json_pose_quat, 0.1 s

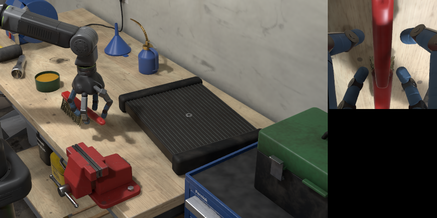R 370 -64 65, 0 0 -100, -71 71 0, 68, tips 0 -42 147, 42 0 147, 0 42 147, -42 0 147. Camera -291 -1446 968, 49 71 -51, 82 -57 -1
{"arm": {"position": [0.370, -0.064, 0.065], "rotation": [0.000, -0.384, 0.923, 0.000], "gripper": 0.068, "thumb": [0.000, -0.042, 0.147], "index": [0.042, 0.000, 0.147], "middle": [0.000, 0.042, 0.147], "ring": [-0.042, 0.000, 0.147]}}

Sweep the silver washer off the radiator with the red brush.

{"arm": {"gripper": 0.057, "thumb": [0.000, -0.037, 0.147], "index": [0.036, 0.000, 0.147], "middle": [0.000, 0.036, 0.147], "ring": [-0.036, 0.000, 0.147]}}
